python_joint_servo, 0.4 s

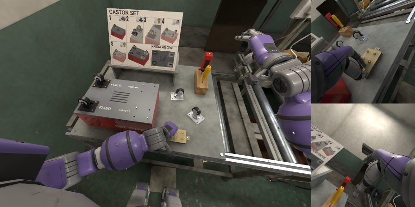R joints 27 43 -9 120 23 -43 26, 549 -239 373, 70 12 -71, 70 13 71, 96, tips 15 -12 123, 21 106 124, 4 106 125, -13 107 122. L joints 20 23 -61 110 -2 -64 37, 306 -29 33, 0 0 -100, -87 50 0, 16, tips 15 -31 124, 21 -62 125, 4 -62 125, -12 -63 122. Torso joints 528. Base. Head 9 55. Camera 89 11 633, 57 9 -82, 15 -99 0
right.servo_j([0.471, 0.746, -0.158, 2.086, 0.397, -0.749, 0.446])
right.gripper.move(0.096)
right.move_thumb(0.015, -0.012, 0.123)
right.move_index(0.021, 0.106, 0.124)
right.move_middle(0.004, 0.106, 0.125)
right.move_ring(-0.013, 0.107, 0.122)
left.servo_j([0.355, 0.394, -1.056, 1.922, -0.030, -1.120, 0.645])
left.gripper.move(0.016)
left.move_thumb(0.015, -0.031, 0.124)
left.move_index(0.021, -0.062, 0.125)
left.move_middle(0.004, -0.062, 0.125)
left.move_ring(-0.012, -0.063, 0.122)
torso.move(0.528)
base.move(0.000, 0.000, 0.000)
head.move(0.153, 0.959)

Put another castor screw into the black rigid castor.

right.servo_j([0.471, 0.746, -0.159, 2.085, 0.397, -0.748, 0.446])
left.servo_j([0.353, 0.394, -1.057, 1.923, -0.031, -1.122, 0.646])
left.gripper.move(0.000)
left.move_thumb(0.015, -0.039, 0.125)
left.move_index(0.021, -0.054, 0.125)
left.move_middle(0.004, -0.053, 0.125)
left.move_ring(-0.012, -0.053, 0.122)
